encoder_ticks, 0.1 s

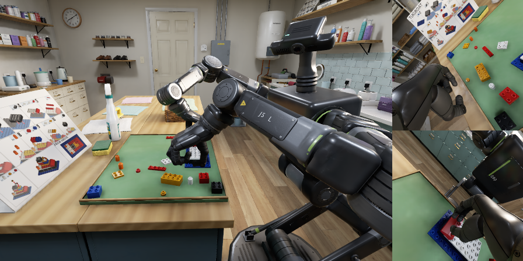R joints 127 15 -121 81 -32 102 43, 425 -97 74, -2 0 -100, -99 -17 2, 15, tips 15 33 124, 24 62 125, 6 62 125, -10 41 66, -21 39 60. L joints 111 58 -82 121 75 -78 51, 484 193 115, 1 0 -100, -97 24 -1, 12, tips 17 -27 106, 17 -66 107, 6 -43 74, -10 -40 66, -22 -39 59. Torso joints 189. Base. Camera 513 646 392, -11 -93 -35, -99 11 1
3489,2221,672,2972,1679,3208,2542,15,15,33,124,24,62,125,6,62,125,-10,41,66,-21,39,60,3306,2709,1114,3426,2906,1165,2631,12,17,-27,106,17,-66,107,6,-43,74,-10,-40,66,-22,-39,59,189,0,0,2048

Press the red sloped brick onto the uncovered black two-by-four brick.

3482,2225,668,2988,1666,3183,2545,16,15,32,125,24,62,125,6,62,125,-10,41,67,-21,39,60,3306,2708,1114,3424,2906,1165,2630,12,17,-27,106,17,-66,107,6,-43,74,-10,-40,66,-21,-39,59,188,0,0,2048
